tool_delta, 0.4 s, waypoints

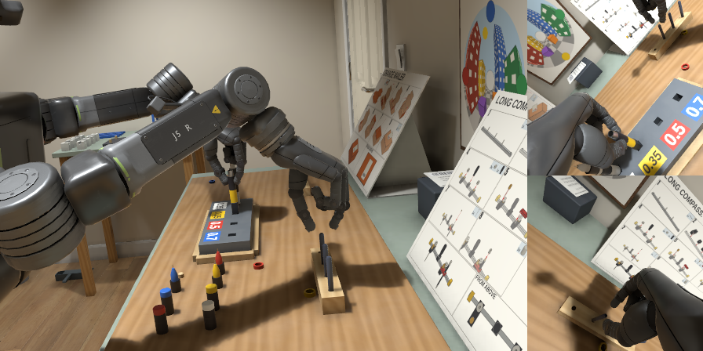R 61 266 754, -1 100 0, 100 1 1, 10, tips 15 29 124, 15 64 125, 6 44 75, -10 40 66, -22 39 59. L -90 255 1030, 5 100 0, -95 5 31, 2, tips 16 -35 124, 16 -59 125, 7 -45 63, -10 -43 56, -22 -42 51. Base. Camera 371, -2 24 97, 100 10 0

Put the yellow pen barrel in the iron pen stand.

R500500499500500500501i500500501m500500500r500500499l500500500 L500500506500501499499t500491497i502511496m500500502r500500500l501500501 B500500500
